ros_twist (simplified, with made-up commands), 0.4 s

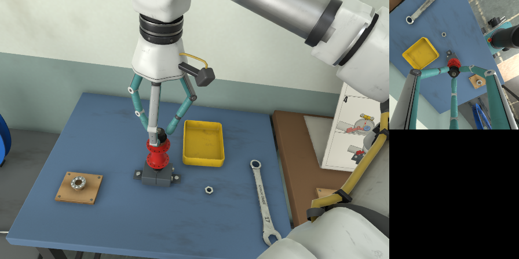R 460 -152 154, 0 0 -100, -44 90 0, 29, tips 0 -22 200, 18 11 200, -18 10 199. Camera 86 -187 554, 70 -6 -71, 2 -99 11

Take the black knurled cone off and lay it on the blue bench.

twist: {linear: {x: 0.001, y: -0.001, z: -0.001}, angular: {x: 0.00, y: 0.00, z: 0.43}}
gripper: {position: 0.018}
thumb: {thumb_x: 0.000, thumb_y: 0.015, thumb_z: 0.000}
index: {index_x: -0.012, index_y: -0.008, index_z: 0.000}
middle: {middle_x: 0.009, middle_y: -0.004, middle_z: 0.002}
